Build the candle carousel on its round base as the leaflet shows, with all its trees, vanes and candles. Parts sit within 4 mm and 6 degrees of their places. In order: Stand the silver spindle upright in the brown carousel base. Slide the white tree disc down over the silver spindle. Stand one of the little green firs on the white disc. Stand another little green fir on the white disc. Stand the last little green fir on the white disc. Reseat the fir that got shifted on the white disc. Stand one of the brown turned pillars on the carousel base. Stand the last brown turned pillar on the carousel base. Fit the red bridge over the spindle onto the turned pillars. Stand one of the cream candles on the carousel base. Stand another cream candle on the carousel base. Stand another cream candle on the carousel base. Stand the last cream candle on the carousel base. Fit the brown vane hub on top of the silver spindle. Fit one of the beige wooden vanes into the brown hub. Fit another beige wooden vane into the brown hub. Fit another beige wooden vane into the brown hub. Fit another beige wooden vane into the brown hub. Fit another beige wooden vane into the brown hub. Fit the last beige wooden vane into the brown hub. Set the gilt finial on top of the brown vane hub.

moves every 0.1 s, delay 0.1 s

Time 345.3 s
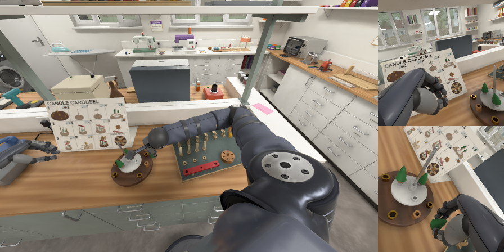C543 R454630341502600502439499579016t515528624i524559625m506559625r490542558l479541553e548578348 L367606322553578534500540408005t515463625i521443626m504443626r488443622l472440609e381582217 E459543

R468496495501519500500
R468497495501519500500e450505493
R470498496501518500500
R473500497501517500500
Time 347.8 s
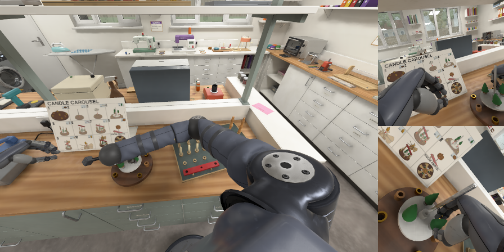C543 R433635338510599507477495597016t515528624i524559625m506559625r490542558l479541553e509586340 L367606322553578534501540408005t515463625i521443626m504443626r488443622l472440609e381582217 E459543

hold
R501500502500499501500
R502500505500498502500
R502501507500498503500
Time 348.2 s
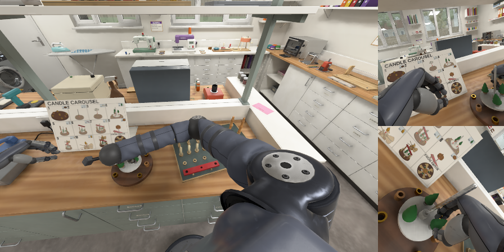C543 R433635338510599507477495597016t515528624i524559625m506559625r490542558l479541553e510586340 L367606322553578534501540409005t515463625i521443626m504443626r488443622l472440609e381582217 E459543

R502501508499497504500
R501501508499497503500
R499500508500497501500e505495504
R497500508
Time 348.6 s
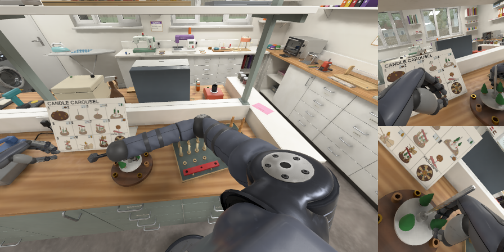C543 R434635341505600507473495596016t515527624i524559625m506559625r490542558l479541553e514586342 L367606322553578534501540408005t515463625i521443626m504443626r488443622l472440609e381582217 E459543

R496500508500498500500
R497500505500498500500
R499499503
hold
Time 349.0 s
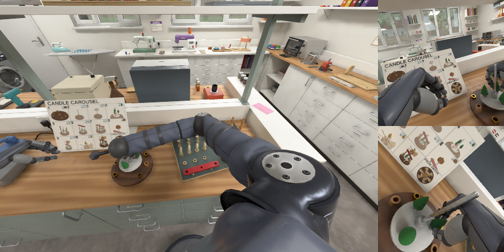C543 R432635344505600507470495595016t515527624i524559625m506559625r490542558l479541553e515584342 L367606322553578534501540408005t515463625i521443626m504443626r488443622l472440609e381582217 E459543

R500500500
hold
hold
hold
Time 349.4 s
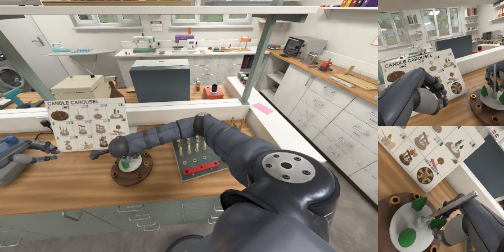C543 R432635345505600507470494595016t515527624i524559625m506559625r490542558l479541553e515584342 L367606322553578534501540408005t515463625i521443626m504443626r488443622l472440609e381582217 E459543

R500500500500499500500t500504499i500499500m500498500
R500500500500498500500t500501500m500499500
Rt500499500i500501500m500501500
Rt500497500i500502500m500503500
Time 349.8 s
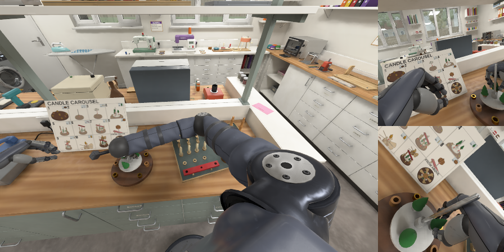C543 R432635345505600507469494595017t515527624i524560626m506559626r490542558l479541553e515584343 L367606322553578534501540408005t515463625i521443626m504443626r488443622l472440609e381582217 E459543

Rt500496500i500504500m500504500
Rt500495500i500507500m500507500r500500501l500500501
Rt500496500i500510500m500510500r500499504
Rt500499500r500499505l500500502
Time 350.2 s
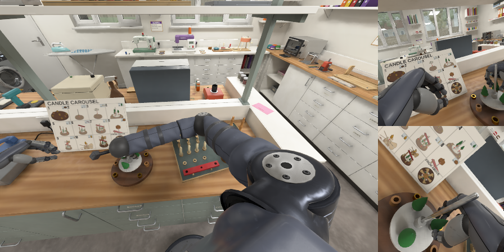C543 R432635345505600507468494595025t515523625i524564626m506564626r490542559l478541553e515584343 L367606322553578534501540408005t515463625i521443626m504443626r488443622l472440609e381582217 E459543

Rr500499505
Rr500499503l501498503
Rr500500502l501498503
Rr500500502l501499503
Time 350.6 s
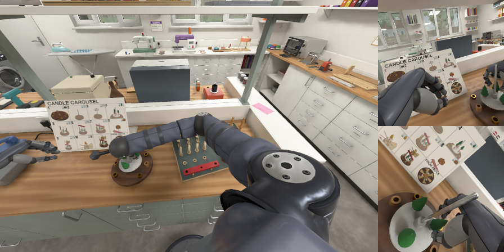C543 R432635345505600507468494595034t515522625i524571626m506572626r490540564l478540556e515584343 L367606322553578534501540408005t515463625i521443626m504443626r488443622l472440609e381582217 E459543

Rl500500502
hold
Rl500500501
hold
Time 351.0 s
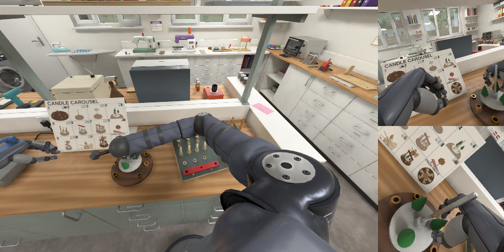C543 R432635345505600507468494595034t515522625i524571626m506572626r490540566l479539559e515584343 L367606322553578534501540408005t515463625i521443626m504443626r488443622l472440609e381582217 E459543

hold
hold
hold
hold
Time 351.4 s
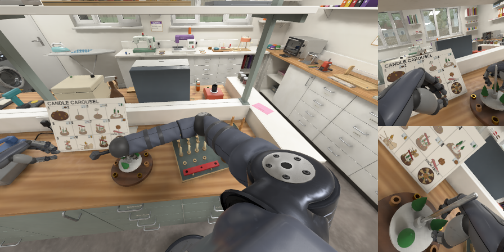C543 R432635345505600507468494595034t515522625i524571626m506572626r490540566l479539559e515584343 L367606322553578534501540408005t515463625i521443626m504443626r488443622l472440609e381582217 E459543

R500498500
R500491499
R500484499
R500483500
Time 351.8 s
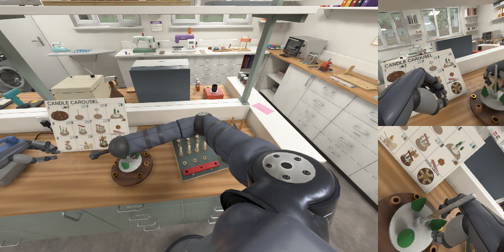C543 R432634344505600507468494595034t515522625i524571626m506572626r490540566l479539559e515584343 L367606322553578534501540408005t515463625i521443626m504443626r488443622l472440609e381582217 E459543

R500485500
R501491500
R500497500
R500500500
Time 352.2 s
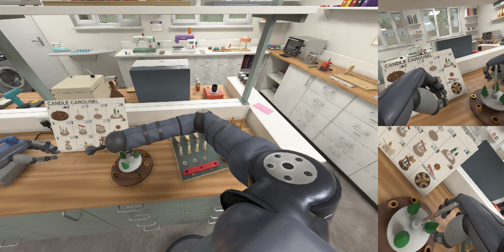C543 R432628344505600508468494595034t515522625i524571626m506572626r490540566l479539559e515581344 L367606322553578534501540409005t515463625i521443626m504443626r488443622l472440609e381582217 E459543

hold
Rm500500499
Rt500497501i499505501m500496497
Rt500486502i497516502m499483486
Rt500475500i496527500m499474469
Rt501471498i495526498m500477461
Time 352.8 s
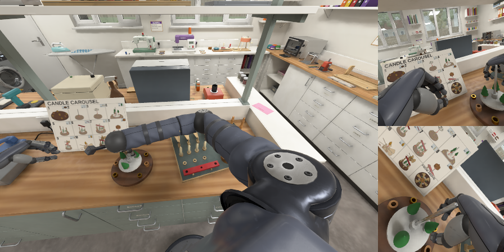C543 R432628344505600507468494595042t514514626i522583628m506560616r490540566l479539559e515581344 L367606322553578534501540408005t515463625i521443626m504443626r488443622l472440609e381582217 E459543

Rt501479497i494518496m501490469
Rm501498481
Rt500496499
Rm500500495
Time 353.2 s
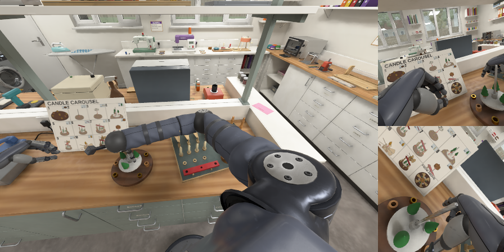C543 R432628344505600507468494595071t515488623i516605624m506543577r490540566l479539559e515581344 L367606322553578534501540408005t515463625i521443626m504443626r488443622l472440609e381582217 E459543

R500499500500499500500t499503501i499491502
R498493500501495500500t500511502i500483502
R496486501502491499500t500511501i500484501
R494480502503487498500t500512500i500489500e502484506
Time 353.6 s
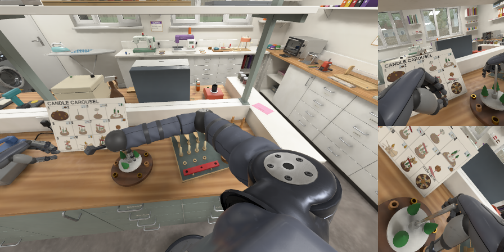C543 R431626345505600509464494593058t515495625i515593626m506543574r490540566l479539559e515581344 L367606322553578534501540408005t515463625i521443626m504443626r488443622l472440609e381582217 E459543

R493477502503484497500t500509500i500490500e501481506
R493477502503483497500t500511500i500488500e503482506
R493478501504483497500t500512500i500489500
R494480499504482497500t500510500i500490500
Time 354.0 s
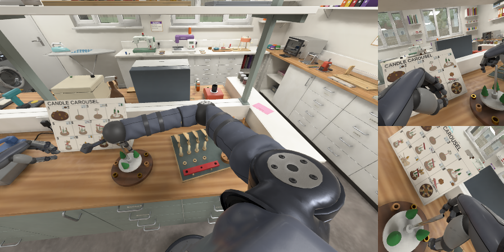C543 R428616346506599515443491582038t515508625i515578626m506543574r490540566l479539559e516573346 L367606322553578534501540408005t515463625i521443626m504443626r488443622l472440609e381582217 E459543

R494482497504482497500t500510500i500494500
R495485494503483497500t500509500i500496500
R496489491503483497500t500500499i500496499
R497493488504483497500t500504499i500492498m500500498r500500498l500500498
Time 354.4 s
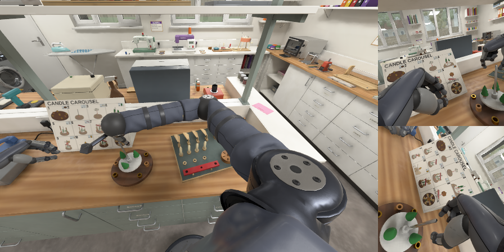C543 R426609344506597522423490563022t515520625i515571626m506543574r490540566l479539559e517568348 L367606322553578534500540408005t515463625i521443626m504443626r488443622l472440609e381582217 E459543

R498496486504483497500t500501500i500499500m500500501r500500499l501500500
R499499482503483497500t500506500i500497500m500500499
R500503480503483497500t501508499i501495499m500500497r500500497l500501498e502496501
R500505478503482497500t500502500i500502500m500500501r500500501l500500501e502496501
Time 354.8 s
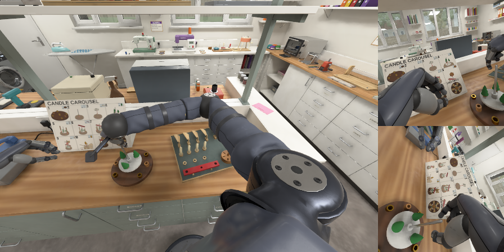C543 R425608337504596529409491541017t515523624i516567625m506543573r490540565l479539559e519567349 L367606322553578534501540408005t515463625i521443626m504443626r488443622l472440609e381582217 E459543

R501507476503482497500i499505501
R501507476504483497500m500500502l500500502
R501508477504483497500m500501501
R501509480503483497500
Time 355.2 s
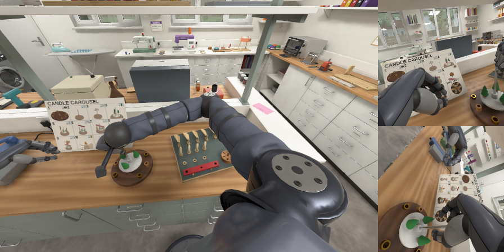C543 R425611328500593536401494515017t515524624i515570626m506543574r490540566l479539560e519566349 L367606322553578534501540408005t515463625i521443626m504443626r488443622l472440609e381582217 E459543

R501511483503483497500
R500513489503483497500
R500515494503484498500
R500517499502490499500e505502501
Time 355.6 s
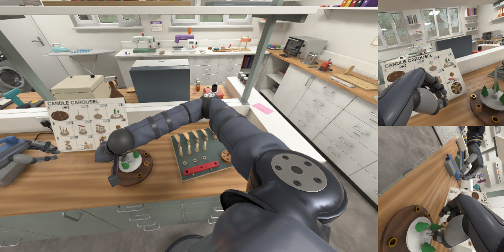C543 R425616322495592540401499489018t515524624i515571626m506544575r490540566l479539560e519567349 L367606322553578534501540409005t515463625i521443626m504443626r488443622l472440609e381582217 E459543

R500518502
R499511503
hold
hold
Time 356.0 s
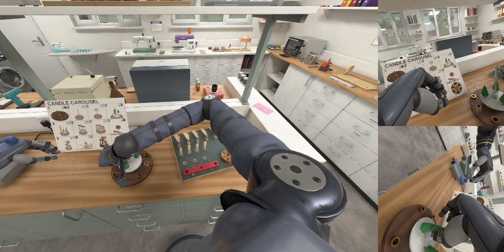C543 R425622322493591540401500483018t515524624i515571626m506544575r490540566l479539560e521569349 L367606322553578534501540408005t515463625i521443626m504443626r488443622l472440609e381582217 E459543

hold
R500504502
R499510505
R499513506
R499513506500500499500
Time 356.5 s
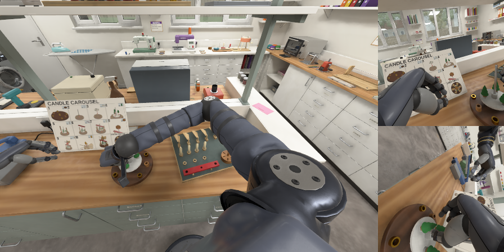C543 R424624323493591540401500483018t515524624i515571626m506544575r490540566l479539560e521570349 L367606322553578534501540408005t515463625i521443626m504443626r488443622l472440609e381582217 E459543

R499512506
R499512505
R500512506
R500510505
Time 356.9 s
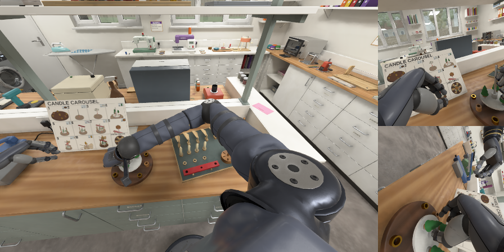C543 R424630326494591540401501483018t515524624i515571626m506544575r490540566l479539560e521572348 L367606322553578534501540408005t515463625i521443626m504443626r488443622l472440609e381582217 E459543

R500505503
hold
R500500500
hold
Rt500504500i500494500
Rt500505500
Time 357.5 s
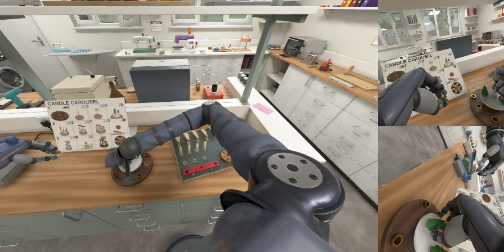C543 R424632327494591540401500483018t515524624i515571626m506544575r490540566l479539560e522574348 L367606322553578534501540409005t515463625i521443626m504443626r488443622l472440609e381582217 E459543

Ri500493499
Rt499504500i500494499
Rt499504500i500496500
Rt500504500
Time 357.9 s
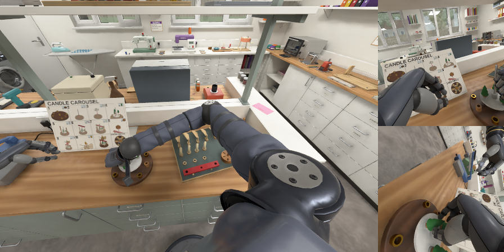C543 R424632327494591540401500483009t515529624i515563625m506544575r490540566l479539560e522574348 L367606322553578534501540408005t515463625i521443626m504443626r488443622l472440609e381582217 E459543

Rt501503499i501497499m500500499r500500499l500500499
Rt501505498i501494498m500500497r500500497l500500497
Rt501504499i501495499
Ri500497500m500500497r500500497l501500497
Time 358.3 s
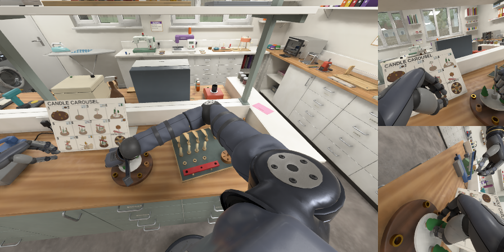C543 R424632327494591540401500483005t515532624i516560625m506544574r490540565l478539559e522574348 L367606322553578534501540408005t515463625i521443626m504443626r488443622l472440609e381582217 E459543

Rt500503500m500500497r500501498l501501498
Rt500504499i500497499m500500497r500501498
Ri501496499
R501500501t500504499
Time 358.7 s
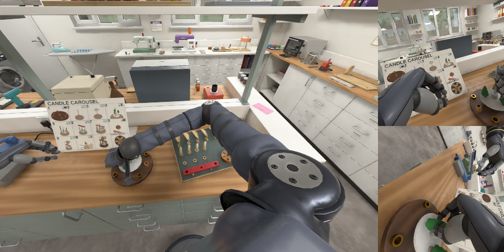C543 R424632327494591540401500483004t515532624i516559625m506544570r490541562l479540555e522574348 L367606322553578534501540408005t515463625i521443626m504443626r488443622l472440609e381582217 E459543

R502500502t500503500i500498500
R503500502t500502500m500500501l500499501
R503500502r500500501
R502500502i500498499m500500502
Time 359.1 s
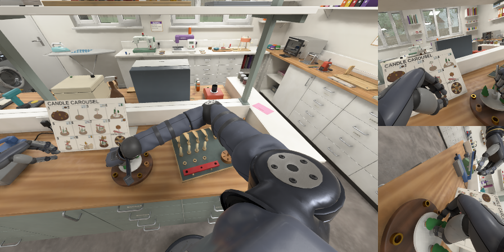C543 R425632328494591540401500483004t515532624i516560626m506544569r490541561l479540555e523574348 L367606322553578534501540408005t515463625i521443626m504443626r488443622l472440609e381582217 E459543

Rt500501499r500500502l500500501
R501500501i500499499m500499502l500500501
Rt500501500l500500501
Ri500499500m500500501r500500501
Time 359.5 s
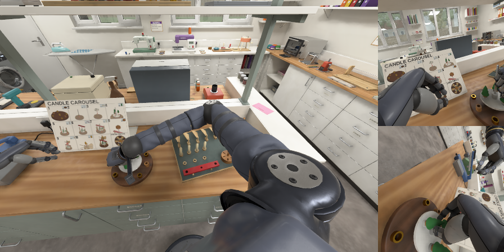C543 R425632328494591540401500483005t515532624i516560625m506544571r490541563l479540557e523574348 L367606322553578534501540408005t515463625i521443626m504443626r488443622l472440609e381582217 E459543

Rt500506499i500496499
Ri501495499m500500498r500500498l500500499
R500500499500499500500t500503499i500497499r500500499
Rt500499500i500499500m500499500l501500500
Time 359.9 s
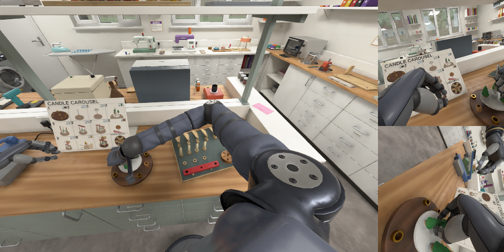C543 R425632328494591540401500483004t515533624i516560625m506544572r490541563l478540557e523574348 L367606322553578534501540408005t515463625i521443626m504443626r488443622l472440609e381582217 E459543

R500500500500499500500t500498500i500502500m500500501r500500501l500500501
R500500501500499500500t500497500i499503500
R500498500t500496500i499504500
R501490496500501500500t500494500i499506500m500500501
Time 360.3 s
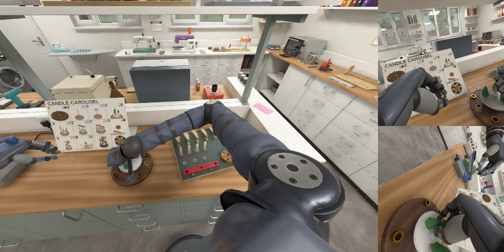C543 R425632328493591540402500482006t515531624i516561625m507543572r490541563l478540557e524573348 L367606322553578534501540408005t515463625i521443626m504443626r488443622l472440609e381582217 E459543

R502481491t501494500i500508500r500500501l501500501
R502476489t500496500m500500502r500500502
R502475489t500498500l500500501e496486502
R501478490l500500501e496486502
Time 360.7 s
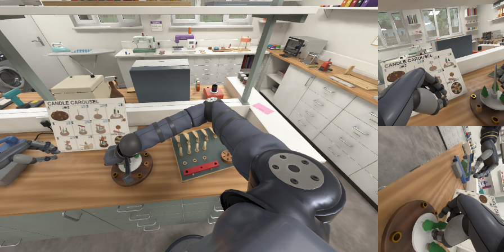C543 R426625325493591540402500483017t515524624i515569625m507543573r490541564l479539558e523571349 L367606322553578534501540408005t515463625i521443626m504443626r488443622l472440609e381582217 E459543

R501484493
R500492497
hold
hold
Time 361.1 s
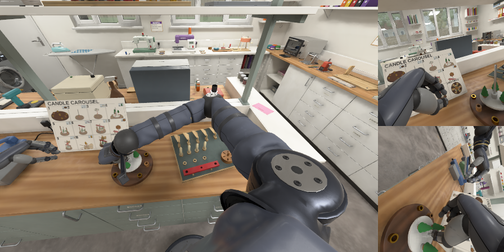C543 R426618322493591540402500483018t515523624i515570625m507544574r490541565l479539559e522567350 L367606322553578534501540409005t515463625i521443626m504443626r488443622l472440609e381582217 E459543

hold
hold
R501500499
hold
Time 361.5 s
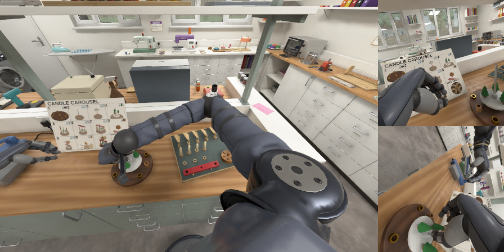C543 R426618322493591540402500483018t515523624i515570625m507544574r490541565l479539559e522567349 L367606322553578534501540408005t515463625i521443626m504443626r488443622l472440609e381582217 E459543

hold
Rt500496501i500506501m499500505
Rt500486502i502515502m499504521
R500500500t500474500i505528500m498525542
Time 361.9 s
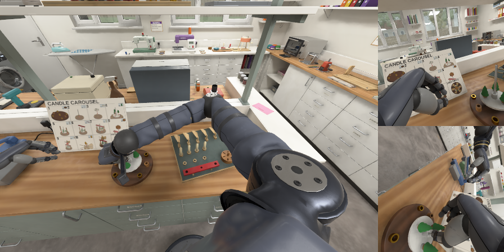C543 R426618322493591540402500483019t515523625i515571626m506543575r490541565l479539559e522567349 L367606322553578534501540408005t515463625i521443626m504443626r488443622l472440609e381582217 E459543

Rt500470498i506525499m499549545
Rt500478497i506518498m499557528
Ri504509498m502536508
Rm502518499
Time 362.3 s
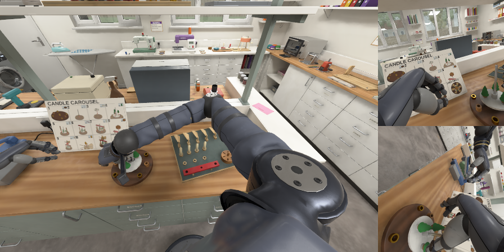C543 R426618322493591540402500483088t515491624i522602626m504588626r490541565l479539559e522567349 L367606322553578534501540408005t515463625i521443626m504443626r488443622l472440609e381582217 E459543

Ri501503499
R501499500t500503501i500496501m501496500
R507492501499502500500t500511501i500488501m500488500
R516486503498504500500i500487500m500488500
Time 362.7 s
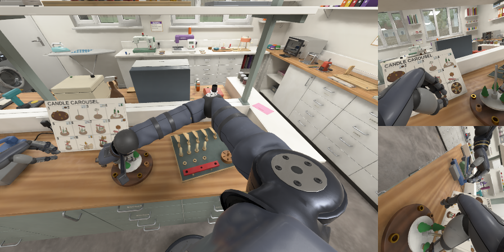C543 R426618322493591540402500483096t515489623i524604625m506604625r490541565l479539559e522567349 L367606322553578534501540408005t515463625i521443626m504443626r488443622l472440609e381582217 E459543

R530489513497505501500t500512500i500490499m500488500
R542495523496506501500t500511500i500490500m500488500
R548499527495507501500t500512500i500487500m500488500
R549500527496507501500t500513500i500487500m500488500e558493498
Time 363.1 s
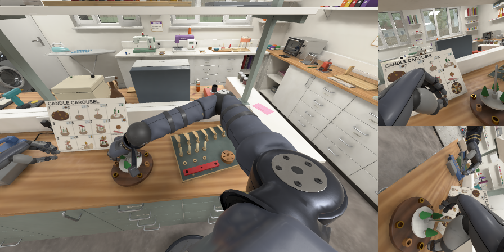C543 R439614328495593537401499490069t515504624i523588625m506587625r490541565l479539559e536565352 L367606322553577535501540409005t515463625i521443626m504443626r488443622l472440609e381582218 E459543

R548500527496507500500t500510500i500495500m500495500
R546499527496506500500t500503500i500497500m500496500
R547500527496506500500t500502500
R548500527496507501500i500498500m500498500
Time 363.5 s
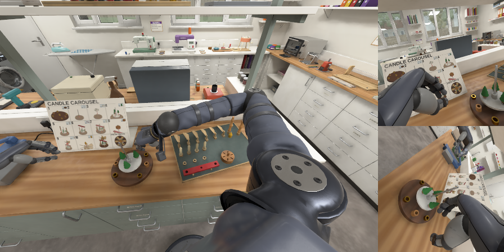C543 R459614339497595531400497500046t515516625i523578625m506577625r490541565l479539559e561562349 L367606322553577534501540409005t515463625i521443626m504443626r488443622l472440609e381582217 E459543

R548499527496507501500t500505499i500497499m500497499r500500498l500500498
R547499528496507500500t500501500i500499500m500499500r500500501l500499500
R547500527496506500500m500501500l500500501
R546500527496506501500t500499500
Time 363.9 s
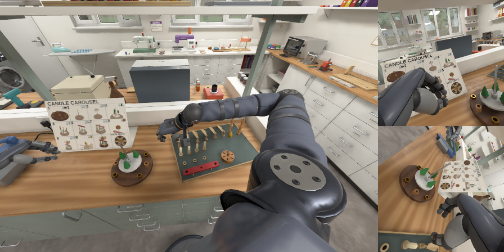C543 R480614351499597526401496510041t515519624i523575625m506574625r490541565l478539558e584558339 L367606322553578534500540409005t515463625i521443626m504443626r488443622l472440609e381582217 E459543

R547499527496507501500
R547499528496507500500
R547500528496506500500
R547500527496506501500e521495476
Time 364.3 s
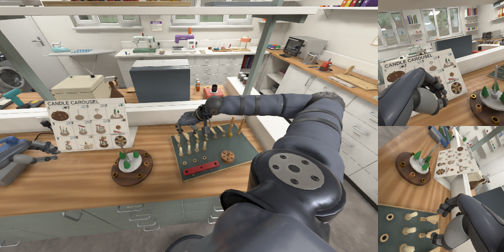C543 R500614363500598520402496520043t515518624i523575625m506576625r490541566l478539560e599554327 L367606322553578534501540409005t515463625i521443626m504443626r488443622l472440609e381582217 E459543

R548500527496507501500e519498478
R547499527496507500500
R547499527496506500500
R547500527496506500500
